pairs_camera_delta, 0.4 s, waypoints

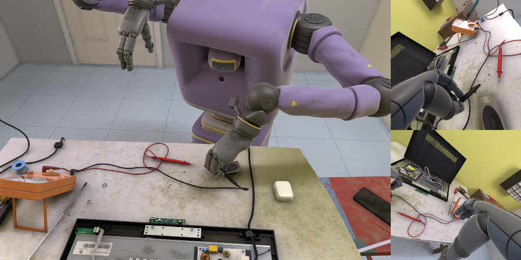R -146 -192 740, 0 75 66, -47 58 -67, 83, tips 17 -11 104, 26 92 107, 7 92 107. L 65 95 711, 1 75 67, 78 -43 46, 5, tips 17 -30 106, 26 -50 107, 7 -50 107. Camera 610, 0 -76 -65

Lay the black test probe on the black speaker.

R: position x=+0 y=+0 z=+0 rotation rx=-0.1 ry=+0.0 rz=+0.0 | L: position x=+30 y=-16 z=+39 rotation rx=-0.6 ry=+11.8 rz=+11.0 grip=-5 thumb thumb_x=+1 thumb_y=-3 thumb_z=-1 index index_x=+0 index_y=+3 index_z=-1 middle middle_x=+0 middle_y=+2 middle_z=-1
